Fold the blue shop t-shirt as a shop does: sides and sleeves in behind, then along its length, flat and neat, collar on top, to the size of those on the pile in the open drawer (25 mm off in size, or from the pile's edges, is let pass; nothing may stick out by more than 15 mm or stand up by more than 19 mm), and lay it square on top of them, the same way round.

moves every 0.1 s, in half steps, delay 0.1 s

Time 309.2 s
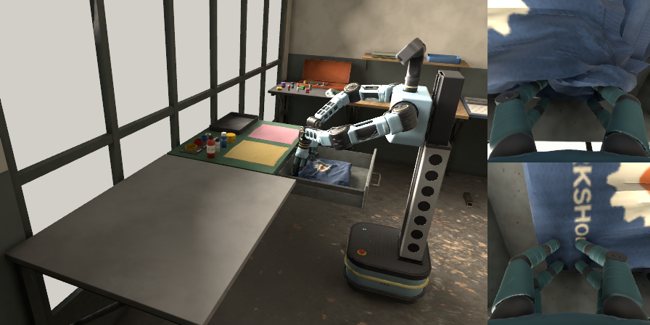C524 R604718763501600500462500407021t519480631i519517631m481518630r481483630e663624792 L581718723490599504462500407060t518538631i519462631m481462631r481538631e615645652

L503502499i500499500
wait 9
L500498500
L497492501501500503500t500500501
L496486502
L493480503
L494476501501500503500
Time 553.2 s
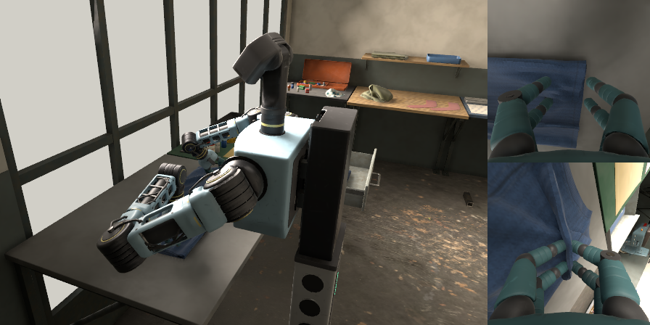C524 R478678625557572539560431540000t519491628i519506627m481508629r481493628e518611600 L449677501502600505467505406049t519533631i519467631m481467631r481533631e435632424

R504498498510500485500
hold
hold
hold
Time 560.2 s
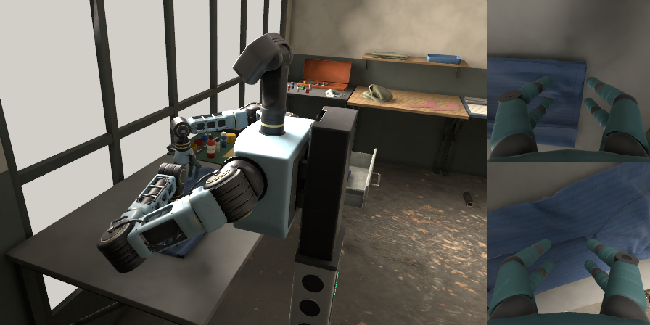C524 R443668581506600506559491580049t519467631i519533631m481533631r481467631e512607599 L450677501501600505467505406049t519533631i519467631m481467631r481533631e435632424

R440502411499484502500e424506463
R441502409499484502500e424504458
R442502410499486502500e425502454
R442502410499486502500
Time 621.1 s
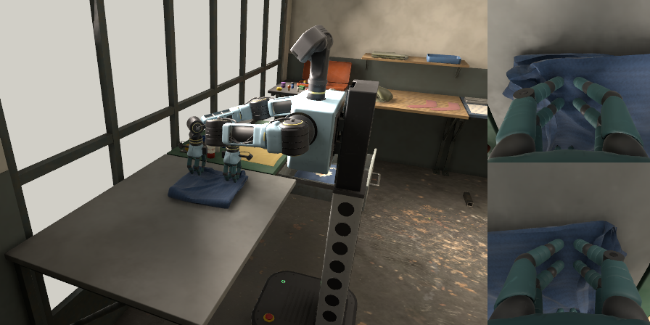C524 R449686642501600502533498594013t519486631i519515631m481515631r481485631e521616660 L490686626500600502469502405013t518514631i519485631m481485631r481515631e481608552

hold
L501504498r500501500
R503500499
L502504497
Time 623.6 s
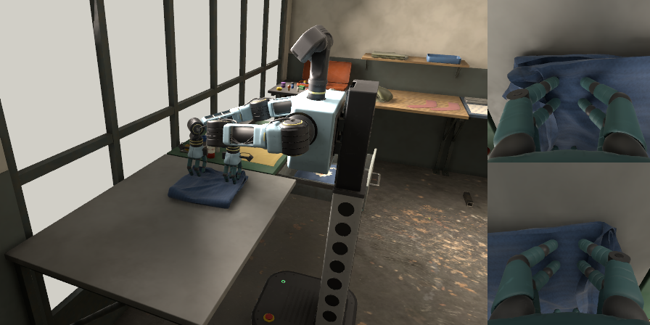C524 R449688643501600502533498594032t518474631i519523631m481523631r481476631e522616660 L491687627500600502469502405033t518526631i519477631m481477631r481525630e482609554

R506500506i500505500m500508500r500492500 L503502507t501506500r500508501
R506502506t500494500i500506500m500509500r500491500 L503500507t500507500i500490500m500495500r500509501
R504500505i500505500m500507500 L504500505500500500500i500491500r500508501
R504500505t501494500i500506500m500508500r500492500 L504500505t500507500i500490500m500495500r500509500
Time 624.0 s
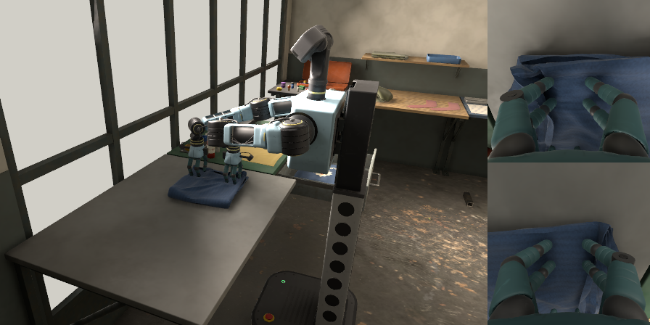C524 R450688644501600502533498594045t518467631i519528631m481531631r481468631e522616661 L491688629500600502469502405047t519532630i519470630m481472631r481532631e482609555

R504500505i500506500 L504502505r500508500
R504500508t501495500i500508500m500507500r500493500 L503502507t500506500i500493500m500494500r500509500
R506500506i500507500m500501500 L503502507t500504501i500500501
R506500506t500495500i500508500m500501500r500493500 L503500507t500505501i500500501m500494501r500508501
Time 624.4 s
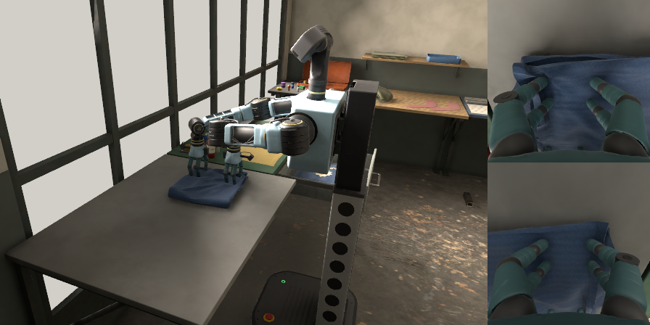C524 R450688645501600502533498594057t519462631i519535631m481538631r481462630e523616662 L491688630500600502469502405062t519539630i519461630m481467631r481538631e483610556

R504500505i500507500 L504500505i500501500m500496500
R503502507t499495500i500508500m500503500r500494500 L504502505t500504500i500498500m500495500r500508500
R503500507 L502502504i500497500m500496500r500506500
R506500506t499495500i500507500m500505501r500494501 L502502504t500504499i500494500m500495500r500507499
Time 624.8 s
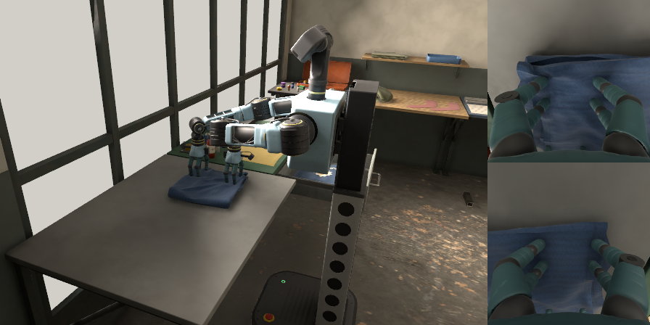C524 R451688647501600502533498594069t519457631i519543631m481539631r481457631e523616663 L492688631500600502469502405066t519544631i519462631m481462631r481543631e484610557

R506500506 L504502505i500494500m500496500
R504500505t500495500i500503500m500505500r500494500 L503502507t500505500i500491500m500494500r500508499
R504502505i500499500 L503500507i500492500
R504500505t500495500i500501501m500505500r500494500 L504502505t500505500i500490500m500494500r500508500
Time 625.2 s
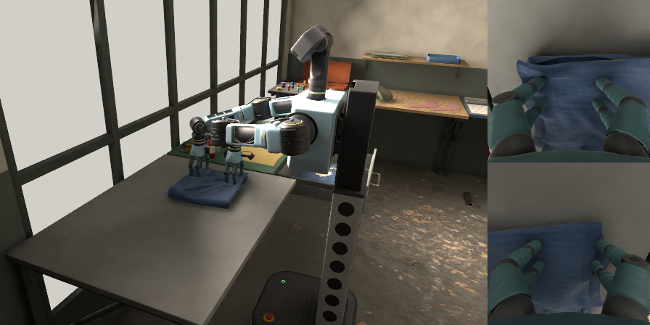C524 R451688648501600502533498594079t518452631i519547631m481544631r481452631e524616664 L492688632500600502469502405077t519548631i519455631m481457631r481548630e485610559

R504500505i500501500r500496500 L504502505m500496500
R504500505t501498500 L502502504t500502500
R504500505i500499500m500499500 L502500504m500501500r500502500
Rt500507501i500491501m500490500r500509501 L502502504t500493501i500509501m500509500r500490501
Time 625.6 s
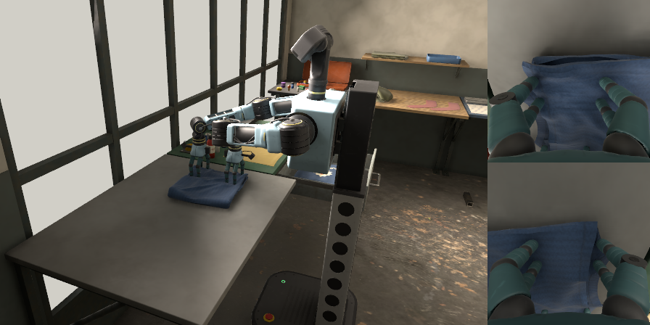C524 R452688649501600501533498594084t519448631i519548631m481547631r481448631e524616664 L493688633500600501469502405088t519552631i519448631m481453631r481552631e486611560

R503500502t500514501i500482500m500481499r500519501 Lt500486501i500520501m500519500r500479501
Rt500517500i500477498m500477498r500526500 Lt500480500i500529499m500527497r500470499
Ri500484498m500485498r500518499 Li500521498m500520497r500477498
Rt500510499i500490498m500490498r500513498 Lt500487498i500514497m500512497r500483497
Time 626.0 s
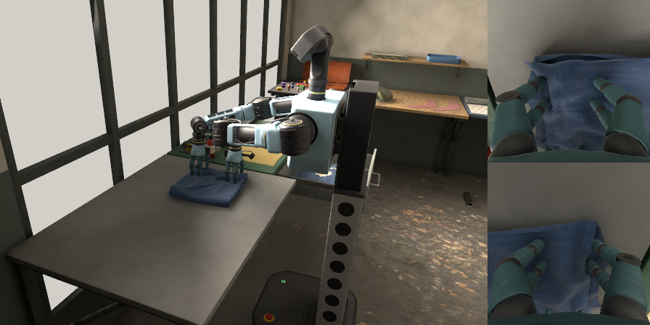C524 R452688649501600501533498594051t519463631i519530631m481528630r481465632e524616665 L493688634500600501469501405052t519537631i519468632m481473630r481534631e486611560

Rt500509499i500494499m500494499r500508498 Lt500489499i500508498m500507499r500489498
Ri500497500r500505499 Lt500492499i500504499m500503500r500494499
Rm500498501 Li500501500m500501501r500497500
Rt500503500 Lt500498500
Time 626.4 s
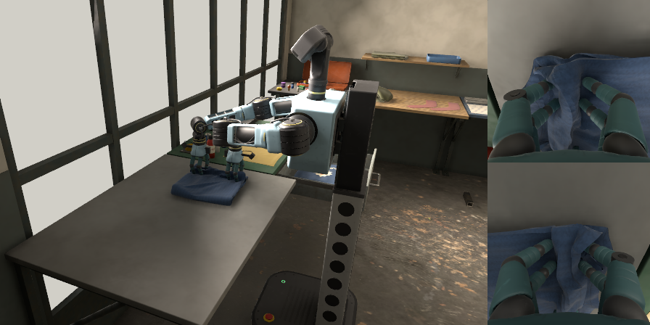C524 R452688650501600502533498594035t519472630i519523630m481521630r481473630e524617665 L493688634500600502469502405033t519525630i519476630m481480629r481523630e486611560

Lr500499501
hold
Li500500501m500500501r500500501
Rr500500501 Li500499501
Ri500500501m500501501
L501502498
Lt500499501m500499500
Lr500501500
hold
Lm500501500
Lr500500501
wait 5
L501502498
R502498501
L503500499
hold
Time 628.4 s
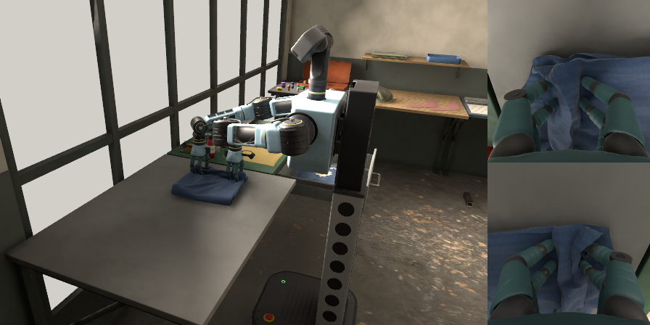C524 R452688650501600502533498594034t519474630i519524631m481522631r481473631e525616665 L493688634500600502469502405034t519525631i519475631m481479631r481524631e486611560

hold
R503498499
L500500500
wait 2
R501498498 L503500499
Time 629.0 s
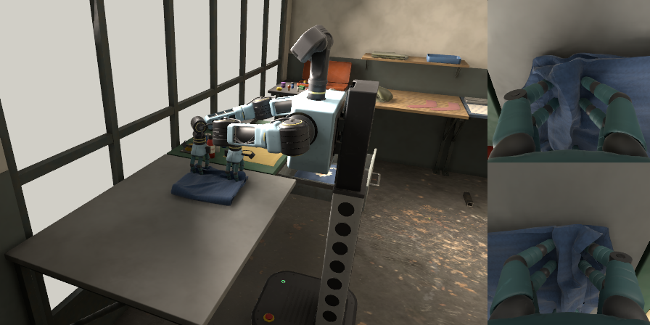C524 R452688650501600502533498594034t519474630i519524631m481522631r481473631e525616665 L493687634500600502469502405035t519526631i519475631m481479631r481524631e486611560

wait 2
R503498499
hold
L501500498
Rt500500501i500502500m500502500 Lt500500499i500499500m500498500r500501500
Rt500499501i500504500m500504500r500499500 Lt500502500i500498500m500495500r500503500
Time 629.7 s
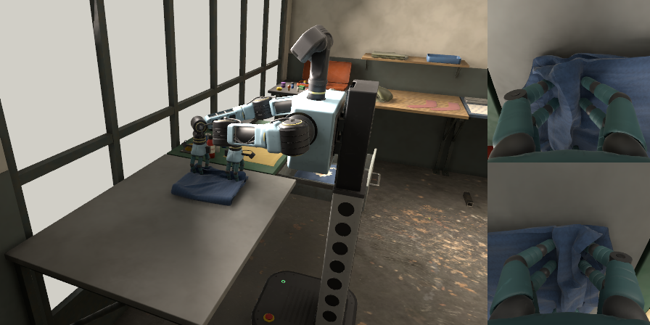C524 R452688650501600502533498594034t519474631i519524631m481523631r481473631e525616665 L493687634500600502469502405035t519526631i519475631m481479631r481525631e486610560

Rt500498500i500504500m500505500 Li500497500m500493500r500503500
Lt500502500r500503500
Lr500503500
Rt500497500i500503500m500504500r500497500 Lt500504500i500497500m500496500r500506500
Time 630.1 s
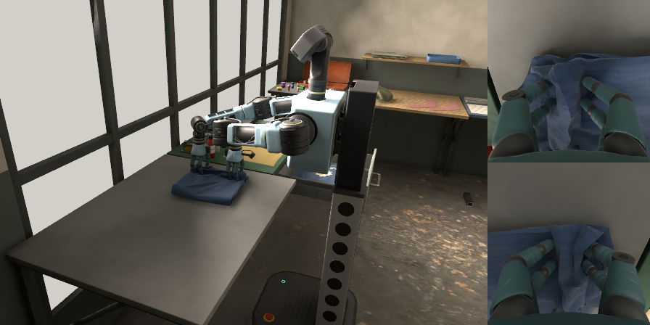C524 R452688650501600502533498594039t519472631i519528631m481527631r481472631e525616665 L493687634500600502469502405040t519528631i519472631m481472631r481527631e486610560

Ri500503500 Lt500504500r500506500
Rr500497500 Lt500504500r500506500
hold
Rt500497500i500503500m500503500r500496500 Lt500505500i500497500m500497500r500506500
Rr500496500 Lr500506500
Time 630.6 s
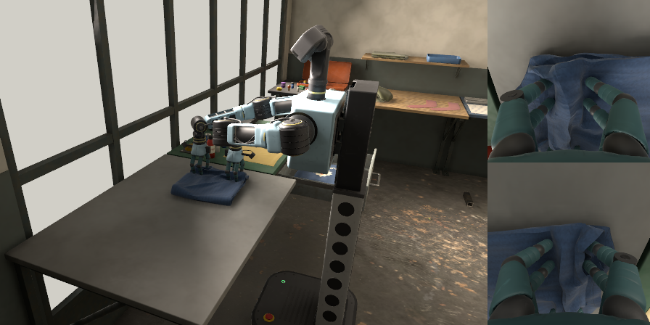C524 R452688650501600502533498594044t519470631i519530631m481530631r481469631e525616665 L493687634500600502469502405046t519532631i519470631m481470631r481532631e486610560

Rr500496500
hold
Rt500497500i500503500m500503500r500495499 Lt500503500i500497500m500497500r500505500
Ri500503500 Li500497500
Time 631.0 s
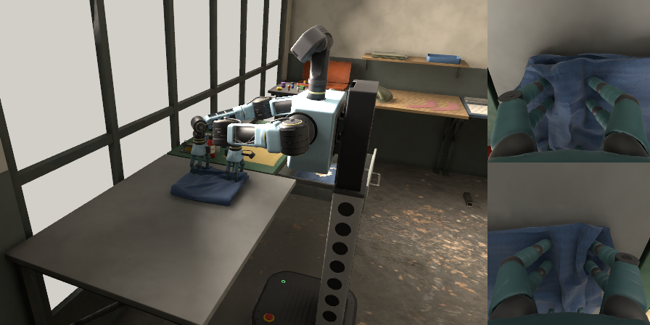C524 R452688650501600502533498594050t519467631i519533631m481533631r481465631e525616665 L493687634500600502469502405053t519536631i519467631m481467631r481536631e486610560

Rr500496500
hold
Rt500497500i500504500m500503500r500496500 Lt500503500i500496500m500497500r500505500
Ri500503500m500503500r500497500 Li500497500
hold
Lr500502500
Rt500497500i500503500m500504500r500497500 Lt500503500i500497500m500496500r500504500
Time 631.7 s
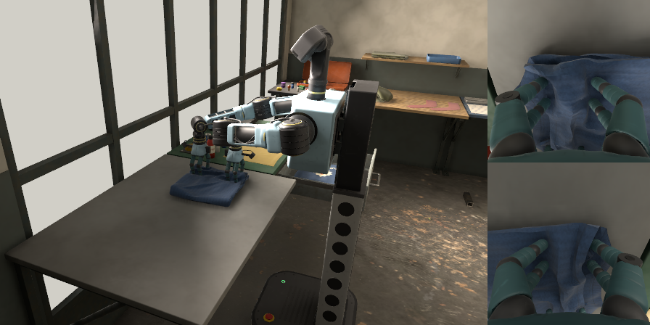C524 R452688650501600502533498594059t519462631i519537631m481537631r481460631e525616665 L493687634500600502469502405062t519540631i519463631m481463631r481541631e486610560

Rm500503500
Rr500497501
hold
Rt500498500i500503500m500502500r500497501 Lt500502500i500497500m500498500r500503500
Rr500498500
Ri500502500m500502500r500499500 Li500498500
Lt499500500
Lt499499501r500501501
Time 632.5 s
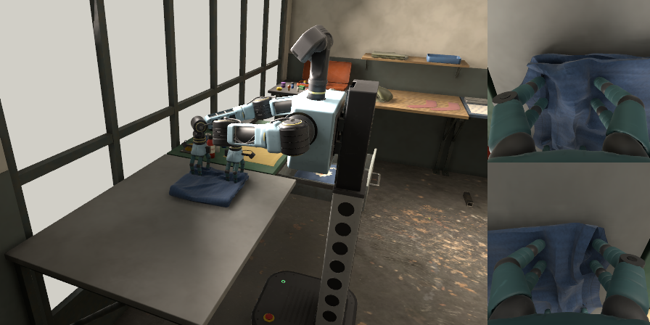C524 R452688650501600502533498594067t519459631i519542631m481542631r481456631e525616665 L493687634500600502469502405069t518543632i519458631m481458631r481544631e486610560

Rr500501500
hold
Lt501499500i500504500m500504500r500498500
Rr500501499 Lt501495500i500509500m500510500r500491500
Lt501491499i500515499m500516499r500485499
Rr500501499 Lt500491499i500513499r500486499
Rr500501500 Lt500492499i500509499m500509499
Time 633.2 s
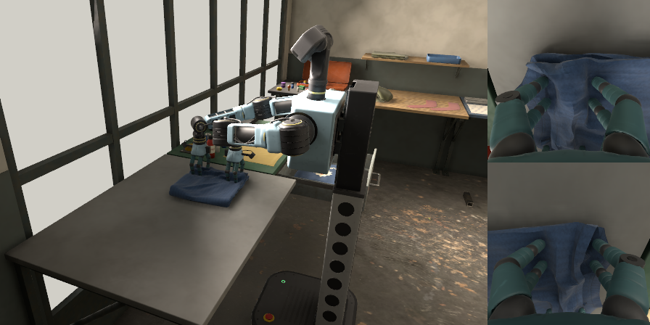C524 R452688650501600502533498594067t519459631i519542631m481542631r481457631e525616665 L493687634500600502469502405052t519537631i519468631m481469630r481535631e486610560

Lt500493499i500507499m500506499r500492499
Li500504500m500504500
Lt500496500i500503500
hold
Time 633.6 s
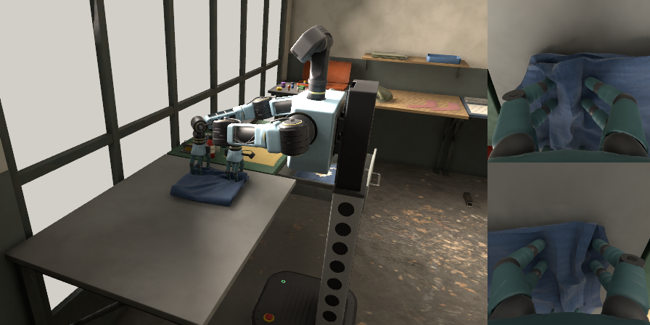C524 R452688650501600502533498594067t519459631i519542631m481542631r481458631e525616665 L493687634500600502469502405037t519529630i519476630m481476630r481527630e486610560

hold
Lr500499500
Rr500500501 Li500500501m500499501
R501496498 L501496498i500499501
R501488498 L501488498r500500501
R503478499 L503480499
R503468499 L503472499
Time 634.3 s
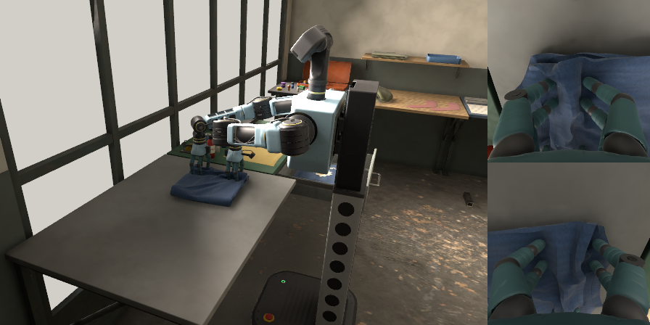C524 R452687650501600502533498594067t519459631i519542631m481542631r481458632e525616666 L493687634500600502469502405036t519528630i519476631m481476631r481527631e486610560

R503462499 L503468499
R503460499502500501500 L503464499t500507501i500490500m500490500r500507500
R502458497 L502460497t500514501i500482500m500482500r500515500
R500456490r500500499 L504458491i500484500
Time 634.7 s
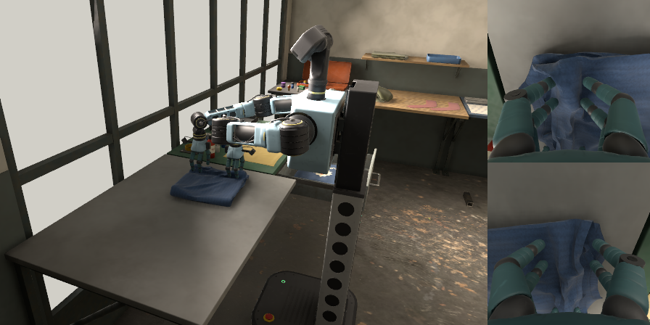C524 R452682650501600502533498594067t519458631i519542631m481542631r481458632e525613668 L493682634500600502469502405044t519532631i519471631m481471631r481530631e485607559

R496456481500498500500 L502456482
R492456468 L499456470
R487458455500496500500 L497456457
R482462444 L494462448e471472457
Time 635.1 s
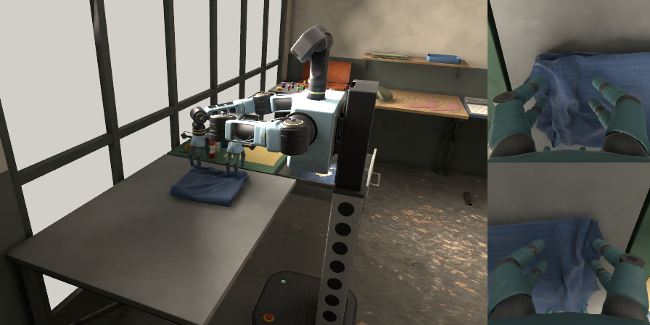C524 R451675647500600502532498595067t519458631i519542631m481542631r481458631e524610667 L493675632500600502469502405067t519541631i519458631m481459631r481541631e482604555

R480470441 L493470442
R480480441 L493480442498500499500
R482488444 L494488445
R484494448499500502500 L493494449
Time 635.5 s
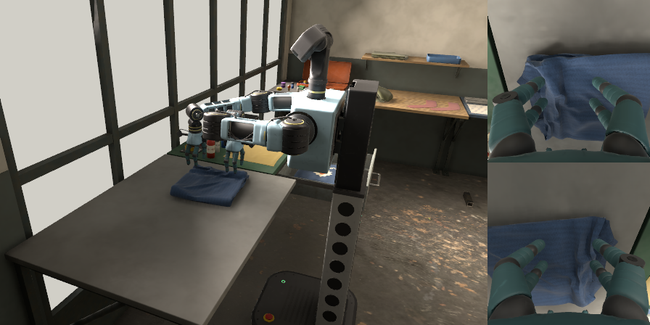C524 R448670639500600502531498595067t519458631i519542631m481542631r481458631e520608660 L492670623500600502469502405067t519541631i519458631m481458631r481541631e477600548

R486496452 L493498454497500501500
R487498455497500501500 L493500457
R489498459497500501500 L495500461497500501500
R490500464 L495500465497500501500
